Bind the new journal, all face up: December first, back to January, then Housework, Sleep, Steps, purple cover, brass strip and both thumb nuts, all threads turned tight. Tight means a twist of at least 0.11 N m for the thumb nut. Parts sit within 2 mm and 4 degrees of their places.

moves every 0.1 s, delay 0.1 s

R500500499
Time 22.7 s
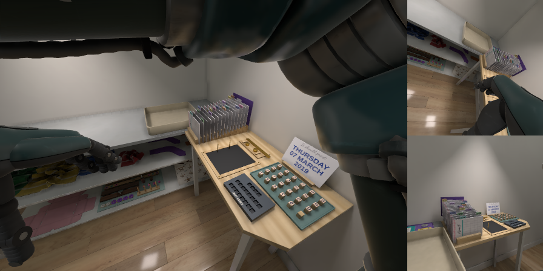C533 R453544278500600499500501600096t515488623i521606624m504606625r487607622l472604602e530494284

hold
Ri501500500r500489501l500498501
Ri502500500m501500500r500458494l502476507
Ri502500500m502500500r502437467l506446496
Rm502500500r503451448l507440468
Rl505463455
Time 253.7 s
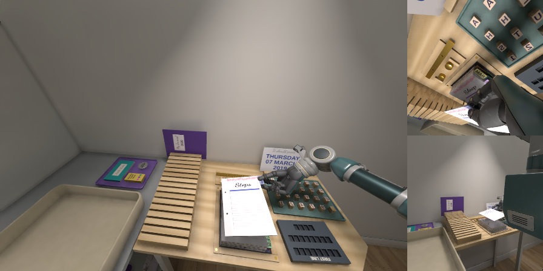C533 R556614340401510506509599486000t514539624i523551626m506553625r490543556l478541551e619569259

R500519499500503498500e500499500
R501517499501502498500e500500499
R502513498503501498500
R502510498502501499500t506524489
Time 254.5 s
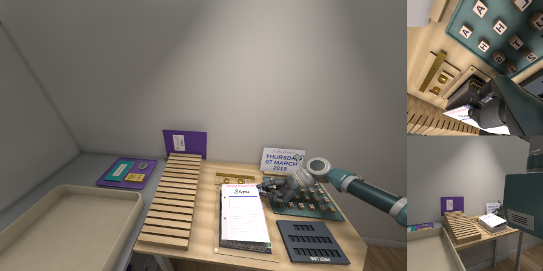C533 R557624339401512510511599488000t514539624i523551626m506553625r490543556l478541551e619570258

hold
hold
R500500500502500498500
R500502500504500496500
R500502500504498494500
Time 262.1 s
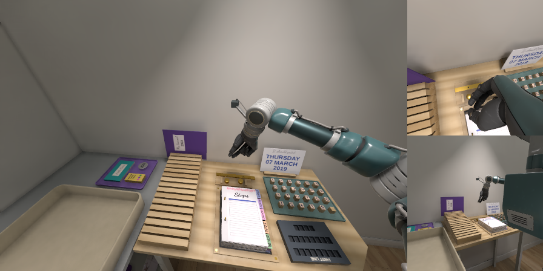C533 R523589359451586486556544570000t516542622i523556624m506555624r490540565l479539558e595549294

R447461514513477482500
R449467524513477482500i500501501
R452476535511478483500
R456485544510480485500
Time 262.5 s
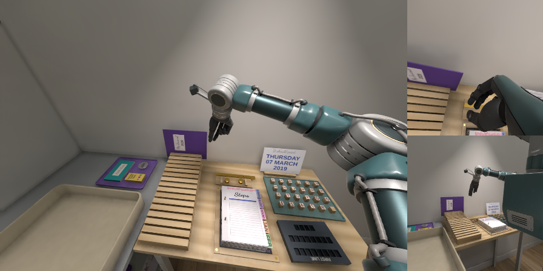C533 R503575369479597490537517592008t515535624i524558626m506558625r490540566l479539560e574538305

R460493545508483488500e445493517
R464501540507486490500e449498513
R468505530506488492500
R472509519505490494500
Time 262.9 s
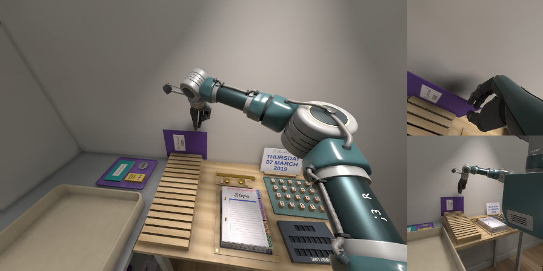C533 R488575386496600497516504599008t515535624i524558626m506558625r490540566l479539560e552537311

R480507510504494496500
R491504503
hold
R501501499500500500500
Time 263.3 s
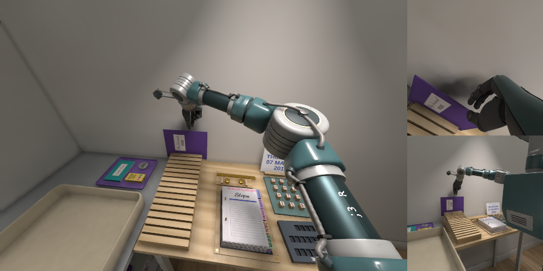C533 R483577389500600500511500599008t515535624i524558626m506558625r490540566l479539560e546538312

R500500499
hold
R493502499501500500500
R485506501502500500500
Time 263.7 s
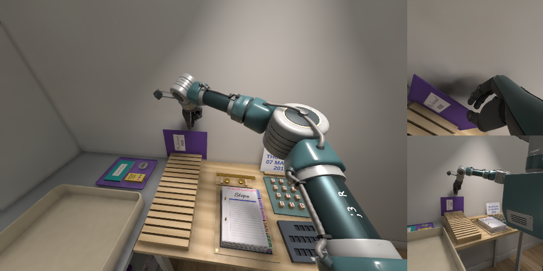C533 R482577389500600501511499599008t515535624i524558626m506558625r490540566l479539560e546538312

R481512502502500500500
R484516502502500500500
R490517501502500500500
R496514500
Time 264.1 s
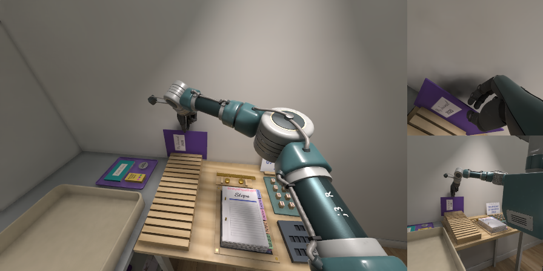C533 R476584390501600503511497599008t515535624i524558626m506558625r490540566l479539560e541541313

R498510499
R499505499
hold
hold
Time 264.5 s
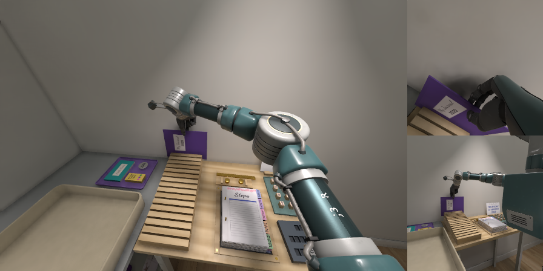C533 R476586390500600504511496599008t515535624i524558626m506558625r490540566l479539560e541543313

Rt500503500i500496500m500497500
Rt500505500i500494500m500495500
Ri500493500m500495500
Rt500504500m500495500
Rt500504498i499496498m500498499l500500499
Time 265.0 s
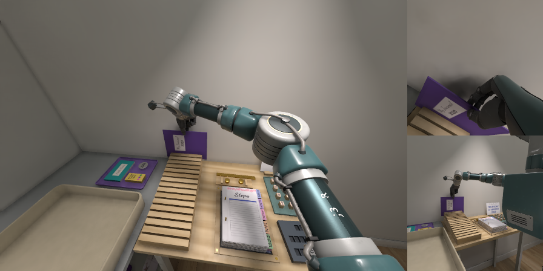C533 R476586390500600504511496599001t515538625i525554627m506554626r490540566l479539560e541543313

Rt501513495i498493497m500495497r500500498l500500498
Rt502522491i497490495m499492495r500500497l500500497
Rt503522490m499492495
Rt503522491i497489495m499491495r500500497l501501497
